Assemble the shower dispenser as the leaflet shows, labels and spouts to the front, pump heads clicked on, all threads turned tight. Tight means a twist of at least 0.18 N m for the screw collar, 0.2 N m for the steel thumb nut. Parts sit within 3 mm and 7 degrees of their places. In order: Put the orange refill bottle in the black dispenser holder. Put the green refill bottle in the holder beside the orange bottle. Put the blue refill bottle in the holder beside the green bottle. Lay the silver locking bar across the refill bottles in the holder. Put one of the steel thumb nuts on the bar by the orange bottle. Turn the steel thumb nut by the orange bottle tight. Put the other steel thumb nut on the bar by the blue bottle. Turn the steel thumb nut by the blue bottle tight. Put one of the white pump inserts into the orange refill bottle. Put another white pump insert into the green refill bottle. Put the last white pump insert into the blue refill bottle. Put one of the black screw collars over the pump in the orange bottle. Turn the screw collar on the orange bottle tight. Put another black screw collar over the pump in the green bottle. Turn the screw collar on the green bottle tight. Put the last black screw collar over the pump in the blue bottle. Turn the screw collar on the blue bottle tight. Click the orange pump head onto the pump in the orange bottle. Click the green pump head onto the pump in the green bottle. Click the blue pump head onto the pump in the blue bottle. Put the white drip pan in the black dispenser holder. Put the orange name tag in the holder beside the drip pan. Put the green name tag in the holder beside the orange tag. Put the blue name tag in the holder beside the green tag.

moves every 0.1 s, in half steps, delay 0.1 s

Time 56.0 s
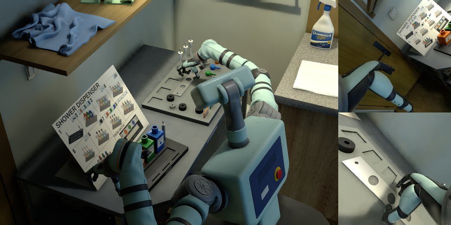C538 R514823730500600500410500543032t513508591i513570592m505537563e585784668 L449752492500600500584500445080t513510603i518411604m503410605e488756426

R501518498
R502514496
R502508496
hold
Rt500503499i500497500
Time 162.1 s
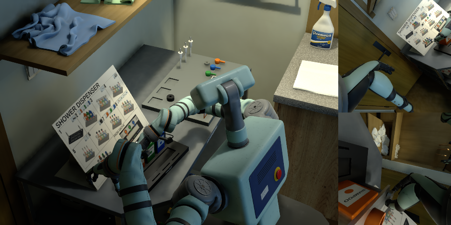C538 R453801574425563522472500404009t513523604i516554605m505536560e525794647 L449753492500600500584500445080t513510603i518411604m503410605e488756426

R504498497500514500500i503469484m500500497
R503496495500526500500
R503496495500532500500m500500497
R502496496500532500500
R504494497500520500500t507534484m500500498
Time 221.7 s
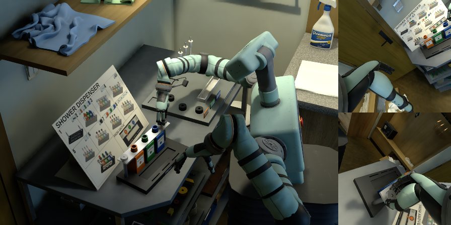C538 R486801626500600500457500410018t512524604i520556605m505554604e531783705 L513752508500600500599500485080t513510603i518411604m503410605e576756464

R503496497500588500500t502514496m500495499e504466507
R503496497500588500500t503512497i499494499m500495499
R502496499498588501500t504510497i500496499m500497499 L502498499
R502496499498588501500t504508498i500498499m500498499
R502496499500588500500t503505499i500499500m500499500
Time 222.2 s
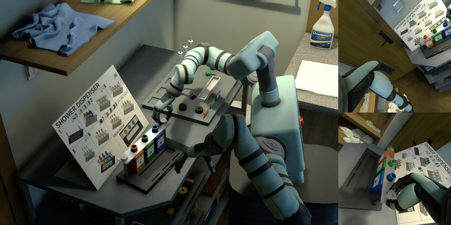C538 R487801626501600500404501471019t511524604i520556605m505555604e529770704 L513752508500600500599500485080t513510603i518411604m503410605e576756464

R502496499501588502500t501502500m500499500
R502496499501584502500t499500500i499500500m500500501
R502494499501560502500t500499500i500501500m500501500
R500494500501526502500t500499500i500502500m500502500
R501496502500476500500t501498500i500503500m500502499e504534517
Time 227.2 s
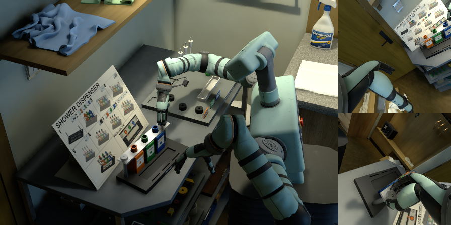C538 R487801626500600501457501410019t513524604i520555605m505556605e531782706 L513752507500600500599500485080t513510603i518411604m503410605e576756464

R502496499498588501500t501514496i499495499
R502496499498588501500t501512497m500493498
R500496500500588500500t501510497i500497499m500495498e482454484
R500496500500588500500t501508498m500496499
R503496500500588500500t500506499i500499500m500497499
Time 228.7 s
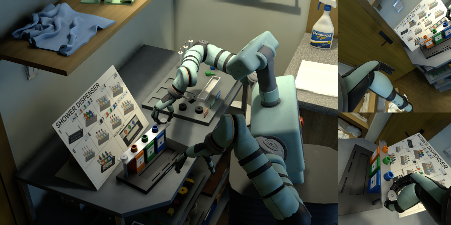C538 R487801626501600501409501459028t513519604i520559605m505560605e529772705 L513752508500600500599500485080t513510603i518411604m503410605e576756464

R501498502498410501500m500501500e517558514
R501496502498412501500t500503500i500498500m500497500
R501498502499412498500t500504500i500496500m500496500
R501498502499416498500
R503496500498442501500t500507499m500497499
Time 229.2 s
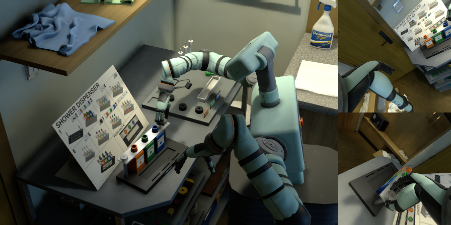C538 R487801626501600500470500405023t513522604i520557605m505557605e530783705 L513752507500600500599500485080t513510603i518411604m503410605e576756464

R503496500498476501500t501515496i499494499m500493498
R503498500500524500500t501519494i499492498m500492497e505502503
R503498500500568500500t501516495i499494498m500493497
R503496500501586502500t501514496m500493498
R502496499500588500500t501511497m500494498e505464512
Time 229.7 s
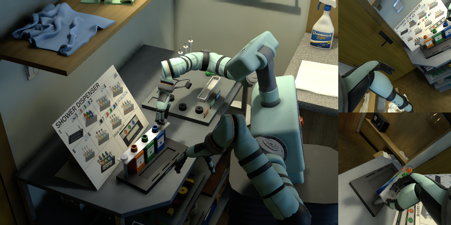C538 R487801626500600500442500418019t513524604i520555605m505556605e532780707 L513752507500600500599500485080t513510603i518411604m503410605e576756464

R502496499500588500500t501510497i500496499m500495498
R501496502500588500500t501509498i500497500m500496499
R501496502498588501500t501508498i500498500e474450472
R503496500501588502500t501505499m500497499
R502496499501588502500t500502500i500499500m500499500
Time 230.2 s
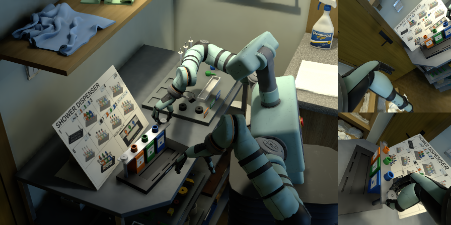C538 R487801626500600500401500488019t512524604i520556605m505556605e527765701 L513752507500600500599500485080t513510603i518411604m503410605e576756464

R500496500500584500500t501499500i500500499m500500499
R501496502500558500500t502499500i500501500m500501500
R503496500501532502500t502499500i500502500m500503500
Rt502499500i500503500m500503500
Rt501498500m500503500
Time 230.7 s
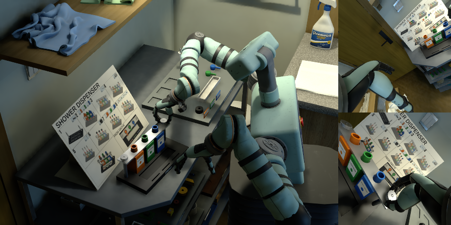C538 R487801626500600500406499534024t512521604i520557605m505558605e522752692 L513753507500600500599500485080t513510603i518411604m503410605e576756464

R503496503i500501500m500501500
Rt500498500m500501500
Ri500501500
hold
R503498500500494500500i500502500
R503498500499456498500
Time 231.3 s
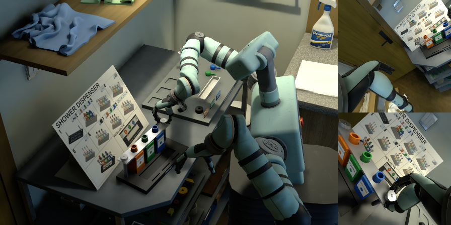C538 R487801626500600500406500533028t512519604i520559605m505560605e522753692 L513753507500600500599500485080t513510603i518411604m503410605e576756464

R503498503499414498500e530596568
R502500506500394500500
R502500506498390501500
R501498502498392501500
R501496502498400501500
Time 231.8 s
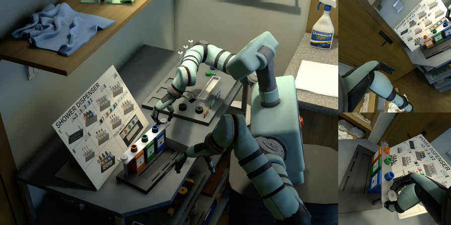C538 R487801626501600501413501452029t512519604i520561605m505560605e531775706 L513752508500600500599500485080t513510603i518411604m503410605e576756464

R500496500497436503500
hold
hold
R504498502t500503500i500499500m500498500
Rt500505500i500496500m500496500
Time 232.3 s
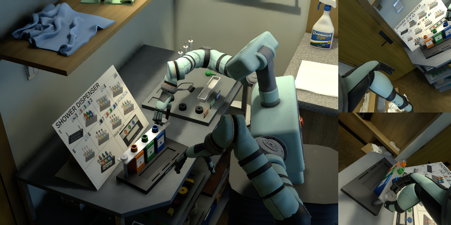C538 R487801626500600500437499422029t512519604i520561605m505560605e532779707 L513753507500600500599500485080t513510603i518411604m503410605e576756464

hold
Rt500504500i500497500m500496500
Rt500499500i500497500m500501500
Ri500497500m500501500
Rt501506498i499499500m500497499
Rt502519494i498493498m500491497
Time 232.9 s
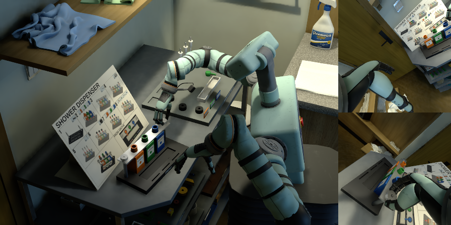C538 R487801626500600500437500423022t512522604i520556605m505557605e532779707 L513753507500600500599500485080t513510603i518411604m503410605e576756464

R501498502500504500500t502521494i498492498m500490497
R501498502500522500500t502516495i499493498m500493498
R503496500500544500500t502518494i499492497m499492497e495486497
R502496499500552500500t502520493i499490497m499491496
R502498499500554500500t503519494i499491498
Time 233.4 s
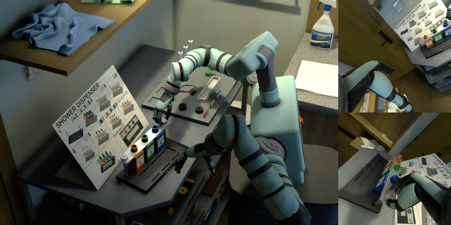C538 R487801626500600500418500442018t511525604i520555604m505555604e531776707 L513753507500600500599500485080t513510603i518411604m503410605e576756464

R500496500500556500500t505520493
R501496502500552500500t506521493i498491497
R501496502501532502500t506522492
Rt506521492
Rt507520493i499493497m500492497
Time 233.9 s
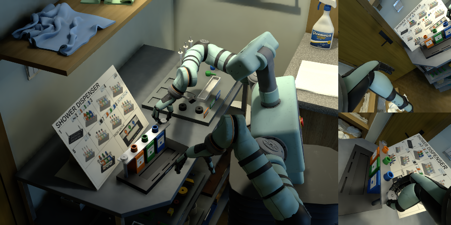C538 R487801626500600500403500474017t509525604i520554605m505555604e528769704 L513753507500600500599500485080t513510603i518411604m503410605e576756464

hold
R501496502500504500500t507518494i498493498m500493498
R500496500500522500500
R500496500500544500500i498493498
R502496499500554500500t507517494
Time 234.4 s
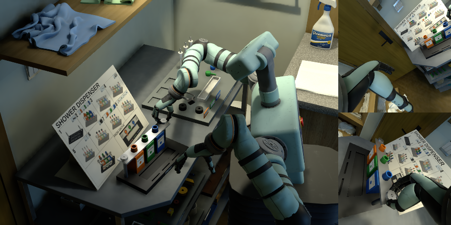C538 R487801626500600500400500491017t510525604i520555604m505555605e526765701 L513752508500600500599500485080t513510603i518411604m503410605e576756464

R502496499500552500500
R501496502500532500500
Rt510517494
hold
hold
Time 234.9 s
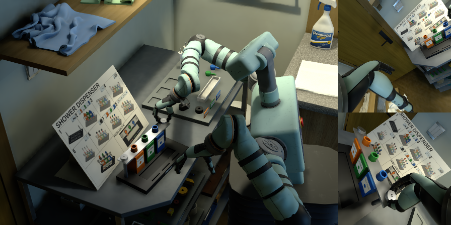C538 R487801626500600500401500515017t509525604i520555604m505555605e524758696 L513753507500600500599500485080t513510603i518411604m503410605e576756464

Rt508513497i499495499m500495498
Rt502505499i500498499m500498499
Rt500499500i500501500m500501500
Rt500499500m500501500
Rt501499500i500502500m500502500
Rt501498500i500503500m500503500
Rt501497500i500504500m500503500
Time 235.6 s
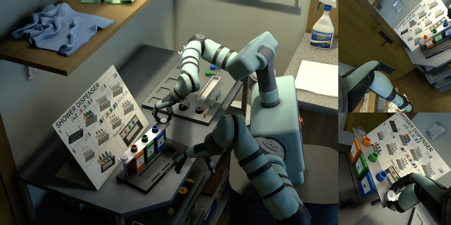C538 R487801626500600500401500515022t508522604i520557604m506557605e524758696 L513753507500600500599500485080t513510603i518411604m503410605e576756464

Ri500502500
Rt501497500i500499500
Rt502498500i500500501m500501500
Rt503499500m500501500
Ri500502500
Rt502500500i500501500
hold
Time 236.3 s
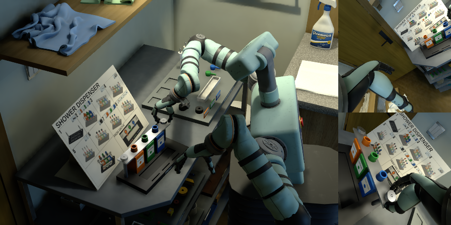C538 R487801626500600500401500515029t512518604i520560605m506560605e524758696 L513753507500600500599500485080t513510603i518411604m503410605e576756464

hold
R503488500
R503478500
R503476500
R503478500
R501486502
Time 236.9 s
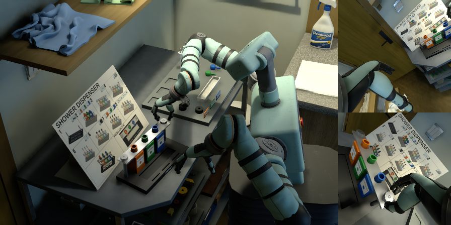C538 R487797626500600500401500515029t512518604i520560605m506560605e524756696 L513753507500600500599500485080t513510603i518411604m503410605e576756464

hold
hold
Ri500501500
R504496502t500497501i499505501m499497499
Rt500488502i497514502m499486489
Rt500479501i495521500m499478474
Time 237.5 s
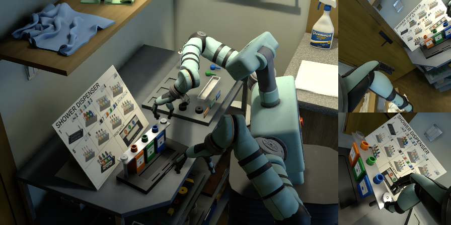C538 R487796626500600500401500515032t512516604i520564606m505558604e524755696 L513753507500600500599500485080t513510603i518411604m503410605e576756464

Rt501476499i494522498m500481467
Rt501482498i495515497m501491474
Rm501498484
Rt500496499m500500492
hold
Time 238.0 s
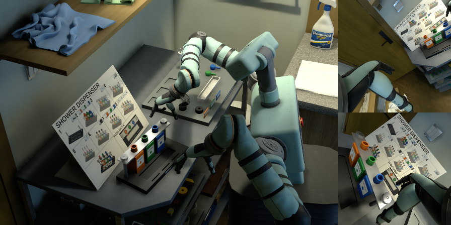C538 R487796626500600500401500515060t513490603i513588604m505537565e524754696 L513753507500600500599500485080t513510603i518411604m503410605e576756464

Rm500500498
Rt500504501i500499500
R503498500503498500500t500511501i500493501
R503498500507494499500t500512501i500489501
R503498497514486499500t500513500i500490500e491504489
R505498496522482498500t500512500i500493499
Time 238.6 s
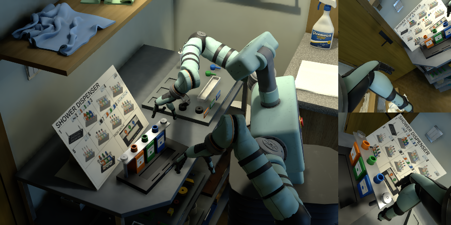C538 R487796626500600505401500512044t513500604i513578607m505537563e523754695 L513753507500600500599500485080t513510603i518411604m503410605e576756464

R505498496527480498500t500513500i500493499
R505498493528476500500t500512500i500490500
R508498494530476501500t500504500i500489500
R508498494528476503500t500502500i500495500
R508498494529476504500t500502500i500496500e487500477
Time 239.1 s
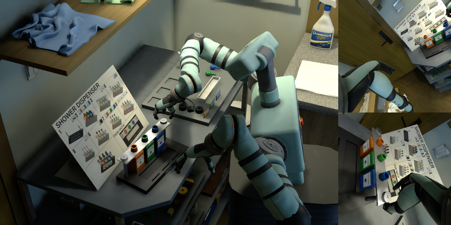C538 R488796625496595530400499490023t513515604i513564606m505537563e520752688 L513753507500600500599500485080t513510603i518411604m503410605e576756464

R507500496529476504500t500499500i500499500e487504475
R507500496528476506500t501506499i501491498m500500499e490500482
R507500496528476508500t500502500i500499500e491502479
R509500495529476510500t500507499i500493499m500500499e489504478
R509502495527476511500t499499500i499503500m500500501
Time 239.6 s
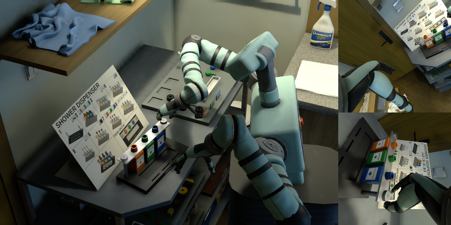C538 R488796624483584551405499470016t513518604i513558605m505537562e518751683 L513753507500600500599500485080t513510603i518411604m503410605e576756464

R509504495526476512500m500500501
R507502496526478512500i500504501
R509502498525478511500
R509504498520480512500
R507502499516484510500
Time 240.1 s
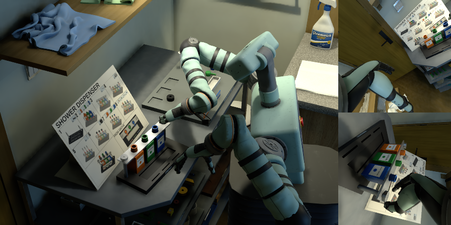C538 R489797623459565565415500447019t512517604i513561606m505536563e515753679 L513753507500600500599500485080t513510603i518411604m503410605e576756464

R506500501512490508500
R506500501507494505500
hold
hold
R497504505
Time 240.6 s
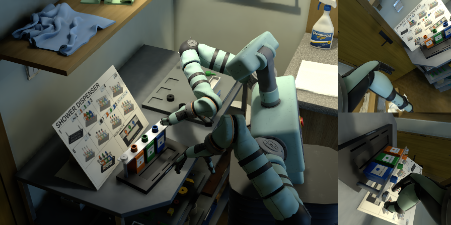C538 R490798623451557566419500441019t512517604i513561606m505536563e515753678 L513753507500600500599500485080t513510603i518411604m503410605e576756464

R490512510
R490514513502500499500
R492512512e500530513
R498506507
hold
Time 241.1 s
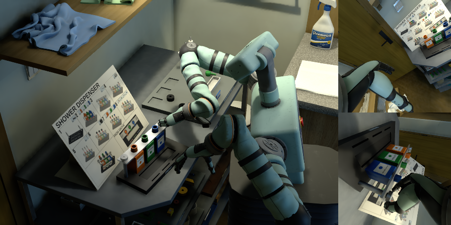C538 R487801625452557567419501441019t512517604i513561606m505536563e515759681 L513753507500600500599500485080t513510603i518411604m503410605e576756464

hold
Rt500502500i499496499
Rt501508501i500491500
Rt500507500i500492500
Rt501509498i501491498m500500499
Rt502520493i503479492m500500497
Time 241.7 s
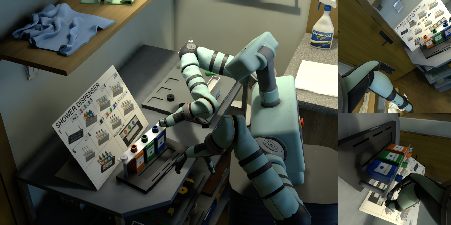C538 R487801625452557567419501441010t513523604i512555605m505537562e515759681 L513753507500600500599500485080t513510603i518411604m503410605e576756464

Rt504532486i506469484
R501496502500502500500t503532485i506469483m500500497
R500496500500514500500t504534484i507467482m500500497
R500498497500524500500t503533484e493452457
R500498497500528500500i506468483m500500497
R499496498500532500500
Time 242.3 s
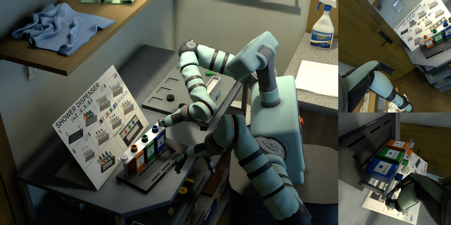C538 R487802625463557573411501454009t512523604i513554605m505537557e514751673 L513753507500600500599500485080t513510603i518411604m503410605e576756464

R499496498500532500500
R500496500498530501500t505534484m500500498
R500494500498532501500
R498496501500532500500t507535483i506470484m500500498
R500496500500530500500
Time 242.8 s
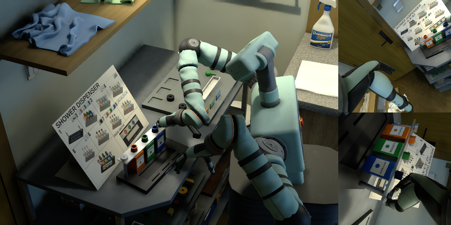C538 R486801625483557580402500480009t511523604i513553604m505537555e515741661 L513753507500600500599500485080t513510603i518411604m503410605e576756464

R500496500500530500500
R498496501500532500500m500501499
R498496501500532500500
R500496500500532500500
R500496500499532498500
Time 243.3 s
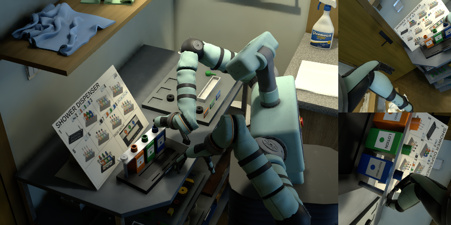C538 R486802625507557582400500509010t510523604i513553604m505538553e517735650 L513753507500600500599500485080t513510603i518411604m503410605e576756464

R498496501499532498500
R500494503500532500500t509535483i506471486
R501494502500532500500
R501496502500530500500
R501496502500520500500
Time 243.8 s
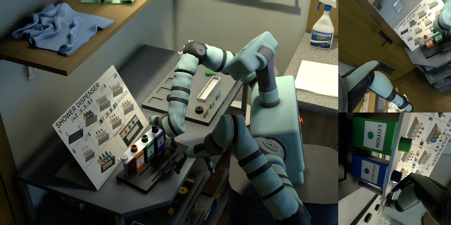C538 R486802625532557575408500539010t510522604i513553604m505538553e519733639 L512753507500600500599500485080t513510603i518411604m503410605e576756464

hold
hold
Rt503530485i506470484
Rt502523491i505476490
Rt500508498i501492498
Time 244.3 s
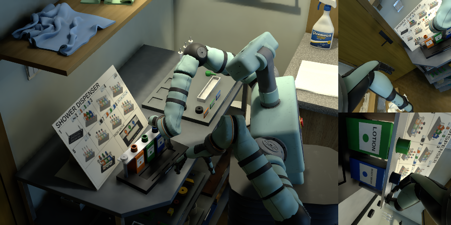C538 R485801624535558574410500543007t516526604i513553605m505538553e519733638 L513753507500600500599500485080t513510603i518411604m503410605e576756464

Rt500499500i500501500
Ri500501500
Rt500499500i500501500
Rt500499500i500501500
Rt499494500i500505500m500500501
Rt497494500i500506500m500499505
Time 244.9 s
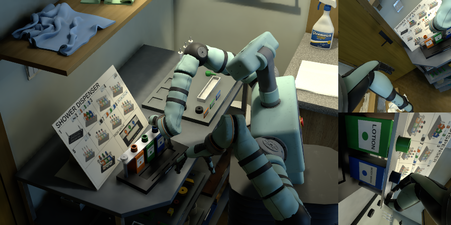C538 R486801624535558574410500543012t516523604i513556605m505538553e519733638 L513753507500600500599500485080t513510603i518411604m503410605e576756464

Rt496494500i500506500m500500505
Rt498498500i500501500m500500505
Rm500500505
hold
hold
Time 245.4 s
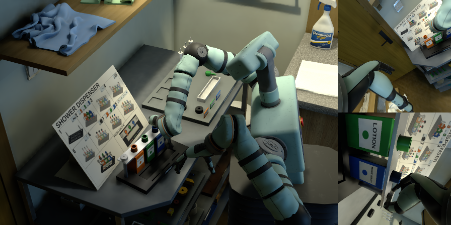C538 R486801625535557574409500543019t513517604i513561605m505537560e519733638 L513753507500600500599500485080t513510603i518411604m503410605e576756464

R502488496500492500500m500500501
R501480492500484500500m500500501
R502480490498478501500
R505484491498472501500
R508490494500466500500
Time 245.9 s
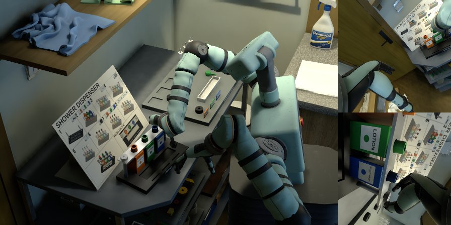C538 R485798623524558578405500530019t513517604i513561605m505537562e520731641 L513753507500600500599500485080t513510603i518411604m503410605e576756464

R510494500500464500500
R511498501500464500500
R511498501500464500500
R511496501500464500500e488520549
R513498503500464500500e488524551
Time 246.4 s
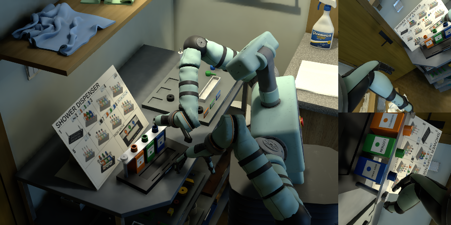C538 R487798622496558582400500495019t513517604i513561605m505537562e518733652 L513753507500600500599500485080t513510603i518411604m503410605e576756464

R512498505500462500500
R512498505500462500500
R512498505500464500500
R509498505500466500500
R509498505501468502500
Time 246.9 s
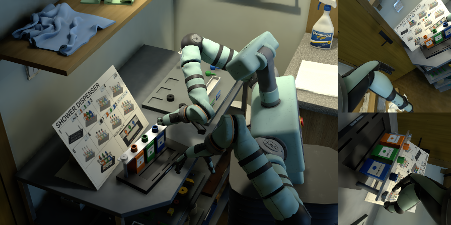C538 R488798622467558575408500460019t513517604i513561605m505537562e516740667 L513753507500600500599500485080t513510603i518411604m503410605e576756464

R509498505501470502500e496548555
R507498505500478500500e498542545
R504498505500486500500
hold
R504498502500498500500
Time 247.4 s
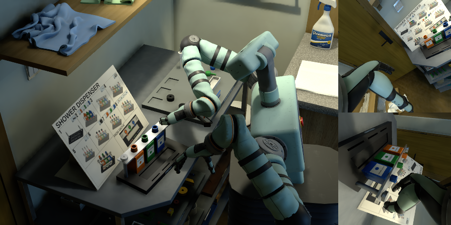C538 R489798623452558566419500442019t513517604i513561605m505537562e516747677 L513752507500600500599500485080t513510603i518411604m503410605e576756464

hold
hold
hold
R499504506
R495512509
